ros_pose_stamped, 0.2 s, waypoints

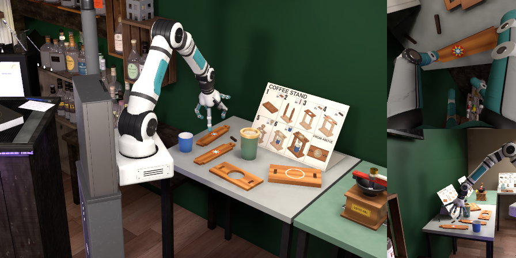R 522 432 126, 28 26 -92, -69 72 0, 89, tips 0 -53 146, 113 -37 129, 31 43 147, -31 42 147, -113 -37 129. Base. Camera -293 -1626 1110, 30 85 -43, 95 -33 1
pose: {position: {x: 0.5218, y: 0.4318, z: 0.1259}, orientation: {x: -0.366, y: 0.910, z: 0.072, w: 0.181}}
gripper: {position: 0.0894}
thumb: {thumb_x: 0.0000, thumb_y: -0.0528, thumb_z: 0.1465}
index: {index_x: 0.1127, index_y: -0.0369, index_z: 0.1292}
middle: {middle_x: 0.0310, middle_y: 0.0431, middle_z: 0.1468}
ring: {ring_x: -0.0307, ring_y: 0.0424, ring_z: 0.1469}
little: {little_x: -0.1132, little_y: -0.0369, little_z: 0.1288}
base: {forward: 0.0000, left: 0.0000, turn_left: 0.000}

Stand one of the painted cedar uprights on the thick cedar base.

pose: {position: {x: 0.5224, y: 0.4318, z: 0.0897}, orientation: {x: -0.366, y: 0.909, z: 0.072, w: 0.187}}
gripper: {position: 0.0900}
thumb: {thumb_x: 0.0000, thumb_y: -0.0531, thumb_z: 0.1470}
index: {index_x: 0.1125, index_y: -0.0370, index_z: 0.1293}
middle: {middle_x: 0.0310, middle_y: 0.0426, middle_z: 0.1462}
ring: {ring_x: -0.0309, ring_y: 0.0426, ring_z: 0.1468}
little: {little_x: -0.1134, little_y: -0.0371, little_z: 0.1286}
